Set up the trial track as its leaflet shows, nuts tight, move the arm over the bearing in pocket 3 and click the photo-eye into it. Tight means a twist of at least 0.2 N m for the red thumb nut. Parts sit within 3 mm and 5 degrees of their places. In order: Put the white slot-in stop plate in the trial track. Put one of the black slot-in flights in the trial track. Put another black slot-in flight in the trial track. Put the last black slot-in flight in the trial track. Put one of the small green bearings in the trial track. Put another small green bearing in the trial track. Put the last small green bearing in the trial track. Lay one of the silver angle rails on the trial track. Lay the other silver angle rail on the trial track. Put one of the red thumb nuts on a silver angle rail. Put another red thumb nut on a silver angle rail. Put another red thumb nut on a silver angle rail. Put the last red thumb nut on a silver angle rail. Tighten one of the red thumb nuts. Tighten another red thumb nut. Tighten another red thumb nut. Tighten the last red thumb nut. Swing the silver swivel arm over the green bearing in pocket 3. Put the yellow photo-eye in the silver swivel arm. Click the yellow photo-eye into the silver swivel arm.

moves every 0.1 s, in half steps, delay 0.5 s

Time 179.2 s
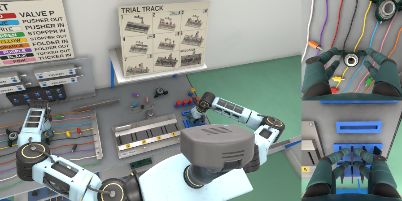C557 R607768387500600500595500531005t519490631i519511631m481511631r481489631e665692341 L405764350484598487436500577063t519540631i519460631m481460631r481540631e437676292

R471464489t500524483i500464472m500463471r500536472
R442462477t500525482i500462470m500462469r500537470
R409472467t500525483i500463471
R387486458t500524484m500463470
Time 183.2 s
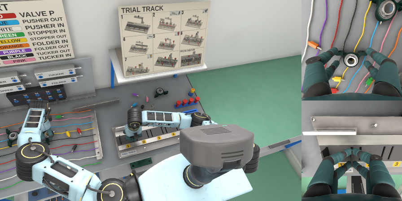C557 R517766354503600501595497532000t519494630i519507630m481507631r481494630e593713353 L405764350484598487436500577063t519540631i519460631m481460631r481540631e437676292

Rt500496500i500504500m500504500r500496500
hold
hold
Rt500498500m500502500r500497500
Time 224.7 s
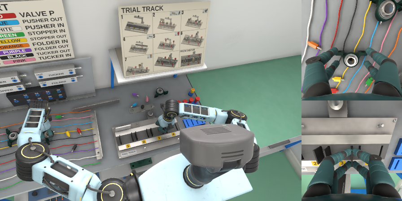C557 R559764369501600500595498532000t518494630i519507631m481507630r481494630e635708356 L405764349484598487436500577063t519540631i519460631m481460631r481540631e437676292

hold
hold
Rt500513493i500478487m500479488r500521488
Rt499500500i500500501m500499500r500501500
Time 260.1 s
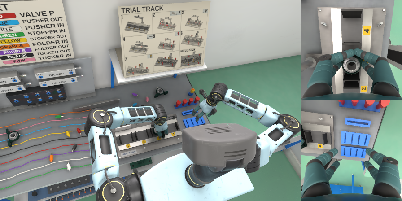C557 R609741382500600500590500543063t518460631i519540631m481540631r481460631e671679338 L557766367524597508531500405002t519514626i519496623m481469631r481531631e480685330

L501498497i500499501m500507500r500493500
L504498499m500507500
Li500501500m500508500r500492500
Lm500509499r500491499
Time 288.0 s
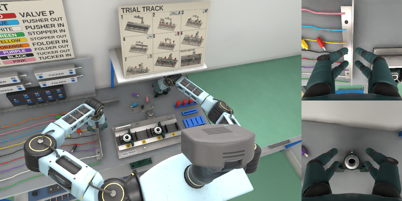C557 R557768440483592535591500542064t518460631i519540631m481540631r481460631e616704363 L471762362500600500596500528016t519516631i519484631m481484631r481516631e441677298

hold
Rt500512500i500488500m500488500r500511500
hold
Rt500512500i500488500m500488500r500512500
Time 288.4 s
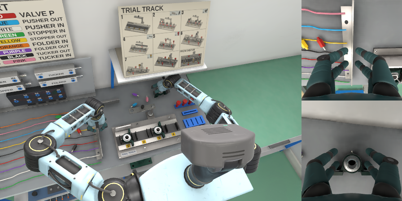C557 R557771440483592535591500542064t518460631i519540631m481540631r481460631e615705362 L471762362500600500596500528016t519516631i519484631m481484631r481516631e441677298

Rt500503499i500495499m500495499r500505499
Rt500509497i500484496m500481495r500519495
Rt500518493i500470488m500466487r500534487
Rt500523491i500465483m500458481r500542481
Rt500513495i500479490m500461484r500538484
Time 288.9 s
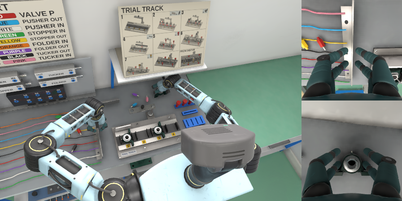C557 R557771440483592535591500542044t518470631i519531631m481532631r481468632e615705362 L471762362500600500596500528016t519516631i519484631m481484631r481516631e441677298

Rt500486506i500521509m500494500r500506500
Rm500493500r500507500
Ri500521508m500491500r500509500
Rm500489499r500511499
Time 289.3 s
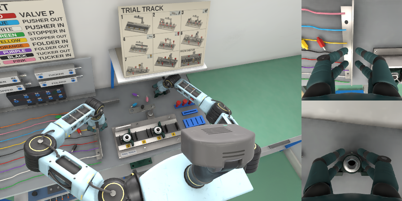C557 R557771440483592535591500542007t518486626i519509625m481530631r481470631e615705362 L471762362500600500596500528016t519516631i519484631m481484631r481516631e441677298

Rm500487499r500512499 L502498499
Rm500486498r500513498
R501496497m500485498r500515497
R501478497m500484497r500516497
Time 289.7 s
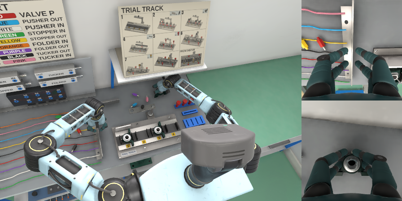C557 R557771440483592535591500542024t518478630i519518630m481532632r481469632e615705362 L471762362500600500596500528016t519516631i519484631m481484631r481516631e441677298

R502460493503500501500m500483497r500517496
R504456473516498509500m500482496r500518496
R507464445529492518500m500480495r500520495
R515478406530478515500m500479495r500521495
R520486375522460508500m500478494r500522494
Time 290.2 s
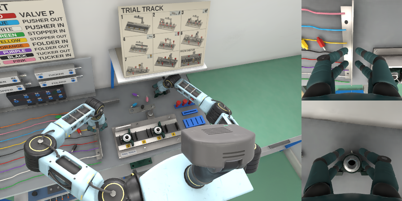C557 R557770440483592535591500542032t518476631i519524631m481531632r481469632e615705362 L471762363500600500596500528016t519516631i519484631m481484631r481516631e441677298

R523488360506444492500m500477494r500523494
R526486356491432480500m500476493r500524493
R527482358483426474500m500475493r500525493
R529480360480422473500m500474492r500526492
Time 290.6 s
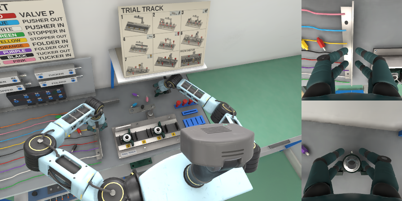C557 R557765436478587544590501544033t518476631i519524631m481531632r481469632e629707359 L470762363500600500596500528016t519516631i519484631m481484631r481516631e441677298

R529480360479418475500m500473491r500527491
R531480359479416480500m500472491r500528491
R530480362478416484500m500471490r500529490
R528482370480416490500r500530490
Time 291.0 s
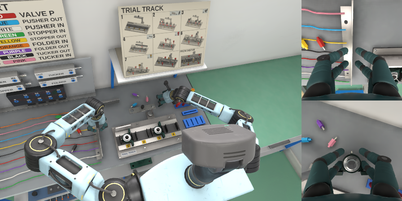C557 R561762412469587537569494572033t518476631i519524631m481531632r481469632e645704354 L471762363500600500596500528016t519516631i519484631m481484631r481516631e441677298

R524486389485416494500m500470489r500531489
R521492411491416499500m500469488r500532488
R516496440496424501500m500468488r500533488
R511500465501438504500m500467487r500534487
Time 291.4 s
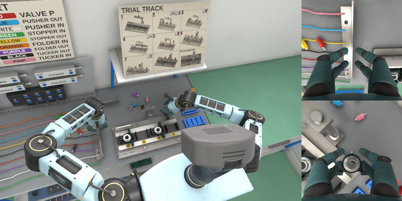C557 R565760392468593517536495593033t518476631i519525631m481530632r481469632e653698351 L471762363500600500596500528016t519516631i519484631m481484631r481516631e441677299

R507500483503460503500m500466487r500535486
Rm500465486
R501498496500492500500r500536485
Rm500464485r500537484
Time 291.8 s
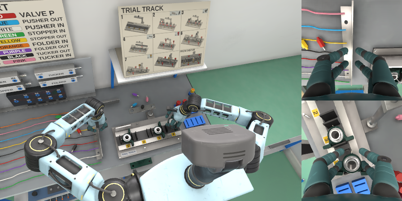C557 R570758373469595495486501599033t518476631i519525631m481530632r481470632e658695349 L471762363500600500596500528016t519516631i519484631m481484631r481516631e441677299

Rm500463484r500538484
Rm500462484
R502498499501500497500t500497500i500503500m500464485r500536485
R501498502504498494500
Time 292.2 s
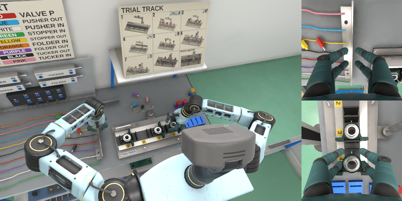C557 R570758371469594491470499595033t518476631i519525631m481530632r481470632e658695349 L471762363500600500596500528016t519516631i519484631m481484631r481516631e441677299

R501498502506498494500
hold
R499504498r500536484
R499512498
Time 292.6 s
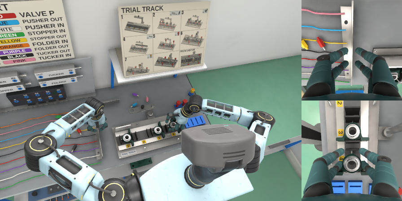C557 R570759371469595490469500595034t518475631i519525631m481530632r481470632e658695349 L471762363500600500596500528016t519516631i519484631m481484631r481516631e441677299

R501520497m500463484r500537484
R501524497
R501526497
R501528497
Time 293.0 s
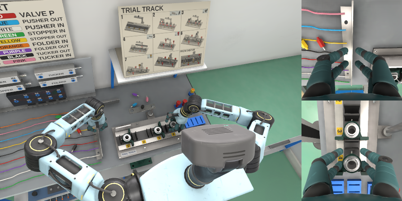C557 R570759372472596492468498595039t518473631i519527631m481530632r481470632e657695349 L471762363500600500596500528016t519516631i519484631m481484631r481516631e441677299

R501524497
Rr500538484
hold
hold
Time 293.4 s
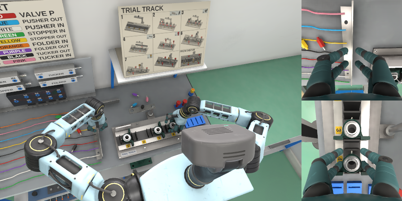C557 R570763372471596492468498595039t518473631i519527631m481530632r481470632e657696349 L471762363500600500596500528016t519516631i519484631m481484631r481516631e441677299

Rm500462484
Rr500539484
R499500498i500498500
Rr500539483
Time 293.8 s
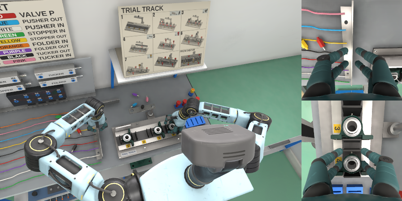C557 R570766372472596492468498595040t518472631i519529631m481530632r481470632e656697349 L471762363500600500596500528016t519516631i519484631m481484631r481516631e441677299

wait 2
Rt500486500i500512499m500473489r500528489
Rt500475500i500523499m500482495r500519495
R500500500500500500500t500480500m500485496r500516496
Rt500492500i500511500m500488497r500513497
Rm500490498r500510498
Ri500499500m500494498r500507499
Rt500501500i500499500m500497499r500504499
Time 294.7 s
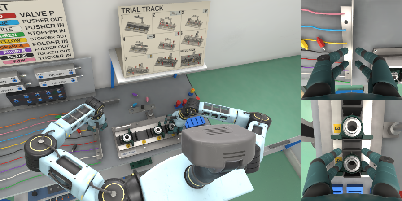C557 R570766372472596492468498595062t518459631i519538631m481531631r481470631e656698349 L471762363500600500596500528016t519516631i519484631m481484631r481516631e441677299

Rm500500499r500501500
Rm500502500r500497500
Rm500505500r500495500
Rm500508501r500492500
Rm500512501r500489500
Rm500511500r500489500
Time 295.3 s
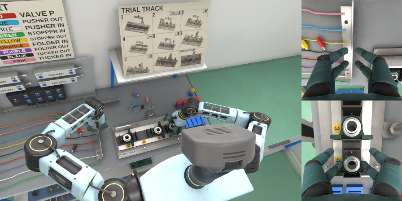C557 R570766372472596492468499595081t518452631i519548631m481533631r481468631e656698349 L471762363500600500596500528016t519516631i519484631m481484631r481516631e441677299

Rr500491500
hold
Rm500502500
hold
hold
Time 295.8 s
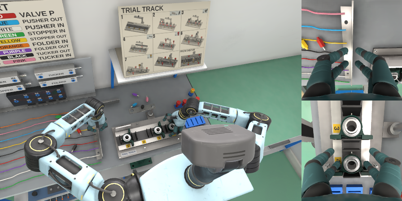C557 R570766372472596492468498595081t518452631i519548631m481542632r481459631e656698349 L471762363500600500596500528016t519516631i519484631m481484631r481516631e441677299

R499486498
R499472498
R499460498
R501460497
R501470496
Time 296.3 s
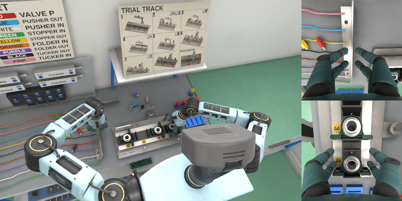C557 R570766372472596492468498595081t518452631i519548631m481548631r481452631e656698349 L471762363500600500596500528016t519516631i519484631m481484631r481516631e441677299

R501482497
hold
hold
hold
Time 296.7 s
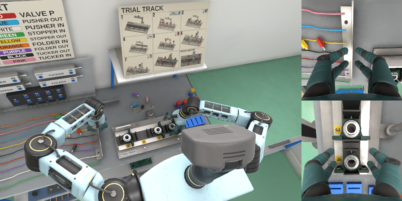C557 R570760372472596492468498595081t518452631i519548631m481548631r481452631e657696349 L471762363500600500596500528016t519516631i519484631m481484631r481516631e441677299

R509496501492526496500t500505500i500494500m500495500r500505500 L497496499
R518492503487554492500t500511500i500488500m500489500r500511500 L496494499
R527488504479582488500t500511500i500488500m500489500r500511500
R531486504474600485500t500511500i500488500m500489500r500511500
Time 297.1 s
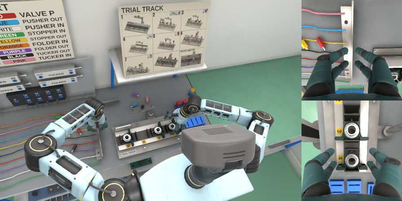C557 R570759372472596492468498595081t518452631i519548631m481548631r481452631e657695350 L471762363500600500596500528016t519516631i519484631m481484631r481516631e441677299

R534484508474610485500t500511500i500489500m500488500r500512500
R536484507474614485500t500504499i500493499m500493499r500507499
R536482507476614485500t500514497i500479495m500478495r500522495
R536482507476616485500t500505499i500494499m500494499r500506499
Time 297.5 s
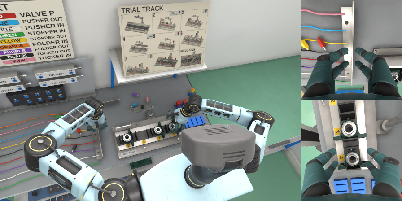C557 R572758372473596493490505599062t518461631i519539631m481540631r481460631e658695349 L470762363500600500596500528016t519516631i519484631m481484631r481516631e441676298

R536484507476616485500t500513497i500483495m500483495r500517495
R536484507479616486500t500496501i500507502m500507502r500493502
R536484507479616486500
R536482507480616485500
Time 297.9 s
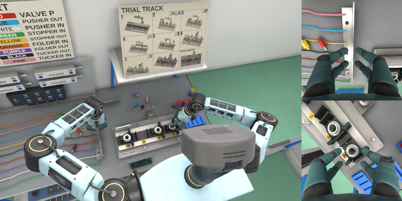C557 R579755374477597494557518580031t518475630i519522629m481522629r481477629e661693347 L470762363500600500596500528016t519516631i519484631m481484631r481516631e441676298

R536484507481618487500t500497501
R536484507483618487500
R536484507483618487500
R536482507485618488500m500501500
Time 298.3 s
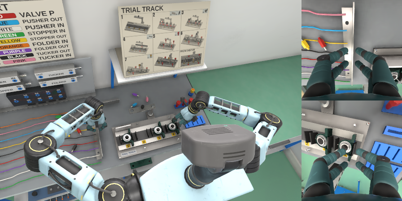C557 R584753376481598495594519527035t518474630i519525630m481524631r481475631e663691345 L470762363500600500596500528016t519516631i519484631m481484631r481516631e441676298

R536482507485618488500e511478494
R536482507487618487500e511480494
R534482508488618489500
R536484507490618489500
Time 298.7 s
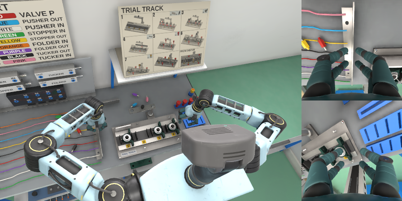C557 R590750377485599496592512462039t518472631i519527631m481527631r481473631e666689343 L470762363500600500596500528016t519516631i519484631m481484631r481516631e441676298

R536484507492618488500
R536484507492618488500
R536484507492618490500
R536482507495618491500
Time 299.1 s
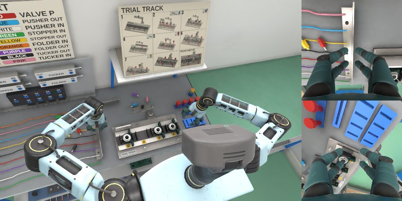C557 R595748378489599497556504418039t518472631i519527631m481528631r481472631e668685342 L470762363500600500596500528016t519516631i519484631m481484631r481516631e441677298

R536484507495620491500
R536484507497618491500
R534484508497618491500
R534484506499614492500
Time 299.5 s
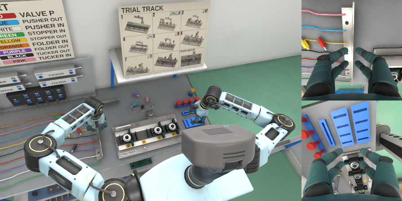C557 R601745380493600498494498400039t518472631i519527631m481528631r481472631e670683340 L470761363500600500596500528016t519516631i519484631m481484631r481516631e441677298

R529486505500600494500
R525488504501580496500
R515492501501552496500
hold
